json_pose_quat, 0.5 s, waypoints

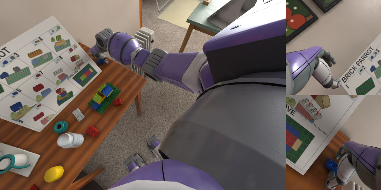R 655 -139 -4, 0 0 -100, 94 34 0, 26, tips 16 18 107, 16 75 107, 6 44 74, -10 40 66. L 559 301 328, 55 12 -82, -83 8 -55, 50, tips 16 -14 124, 24 -79 125, 6 -79 125, -10 -41 66. Base. Head -40 66. Camera 121 -38 538, 31 -26 -91, -64 -77 0
{"right": {"position": [0.655, -0.139, -0.004], "rotation": [0.000, 0.573, 0.820, -0.002], "gripper": 0.026, "thumb": [0.016, 0.018, 0.107], "index": [0.016, 0.075, 0.107], "middle": [0.006, 0.044, 0.074], "ring": [-0.010, 0.040, 0.066]}, "left": {"position": [0.559, 0.301, 0.328], "rotation": [0.251, -0.661, 0.689, -0.157], "gripper": 0.050, "thumb": [0.016, -0.014, 0.124], "index": [0.024, -0.079, 0.125], "middle": [0.006, -0.079, 0.125], "ring": [-0.010, -0.041, 0.066]}, "base": [0.000, 0.000, 0.000], "head": [-0.696, 1.152]}

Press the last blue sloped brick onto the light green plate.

{"right": {"position": [0.655, -0.139, -0.005], "gripper": 0.018, "thumb": [0.016, 0.023, 0.107], "index": [0.017, 0.068, 0.108], "middle": [0.006, 0.044, 0.075]}, "left": {"thumb": [0.015, -0.014, 0.124], "index": [0.023, -0.078, 0.125], "middle": [0.006, -0.080, 0.125], "ring": [-0.010, -0.041, 0.065]}}
